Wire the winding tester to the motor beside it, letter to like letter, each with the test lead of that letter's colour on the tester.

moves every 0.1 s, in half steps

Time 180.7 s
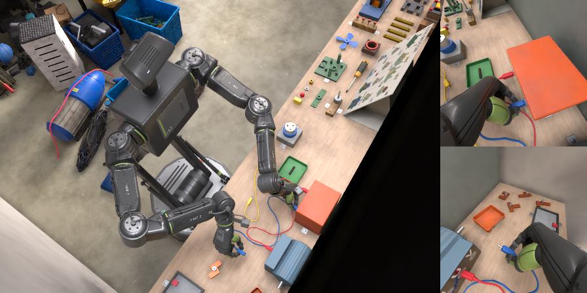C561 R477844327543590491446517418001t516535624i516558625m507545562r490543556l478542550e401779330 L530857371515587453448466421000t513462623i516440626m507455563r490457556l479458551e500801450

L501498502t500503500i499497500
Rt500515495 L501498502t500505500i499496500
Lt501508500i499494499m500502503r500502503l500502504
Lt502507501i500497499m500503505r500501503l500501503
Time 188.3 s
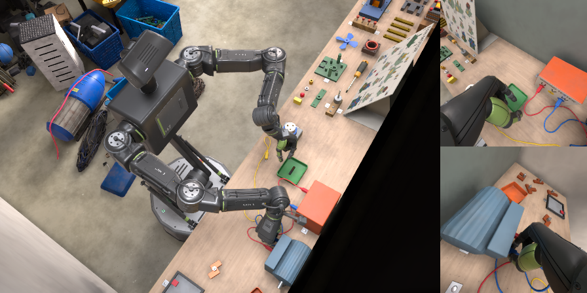C561 R511857341520598506440517422000t510539622i515560626m507545563r490543556l478542551e442790359 L523825409489587451416466457011t515471625i515434625m506457574r490460566l479461560e518788495

hold
R505496502
R497498504
R491498505e489492483
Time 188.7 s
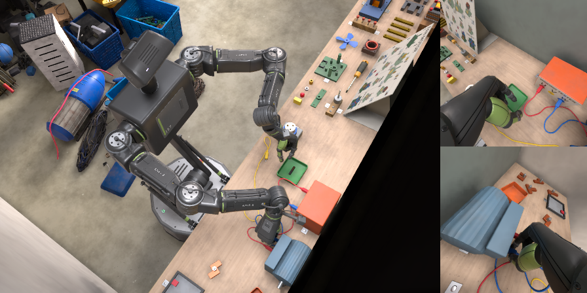C561 R510857341520598506440517421000t511539623i516560626m507545563r490543556l478542551e441790358 L523826409489587451416466457011t515471625i515434625m506457574r490460566l479461560e518788495

R487498505e490488485
Rt506530485e494492492
R491498505
hold
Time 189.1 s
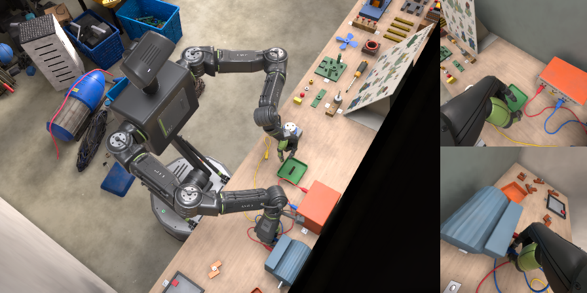C561 R510857341521598506441517421000t513538623i516559626m507545563r490543556l478542551e440788355 L524826409489587451416466457011t515471625i515434625m506457574r490460566l479461560e518788496

hold
hold
R496498502t503523490i504474488
R500498500t501508497i501491497
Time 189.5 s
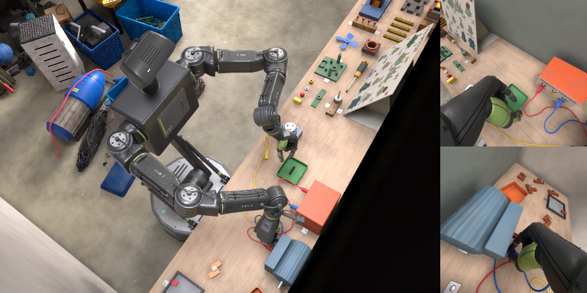C561 R510857341521598506441517421000t513538623i517559626m507545563r490543556l478542551e439788355 L523826409489587451416466457011t515471625i515434625m506457574r490460566l479461560e518788496

R500498500t500499500i499501500
R500498500t501497500i499503500 L498498501
Rt501495500i500504500
R498498501t502492500i499505499m500498503r500498503l501498503
